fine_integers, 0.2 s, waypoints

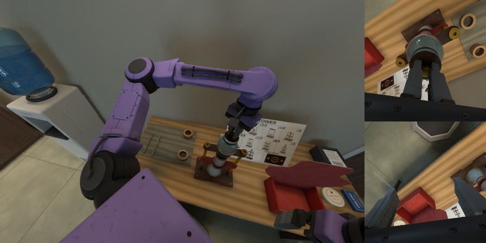R 281 -159 414, 0 0 -100, 0 100 0, 94. L 450 101 412, 0 0 -100, 18 98 0, 16. Base. Head 43 48. Camera 108 54 793, 49 46 -74, 68 -73 0
28089,-15893,41425,-7,-31410,-5,9400,45032,10148,41215,-2796,-31251,71,1553,0,0,0,7507,8363

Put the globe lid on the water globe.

28120,-15850,41514,-14,-31414,-11,9400,44975,10218,40103,-2693,-31299,35,1072,0,-4,0,7501,8365
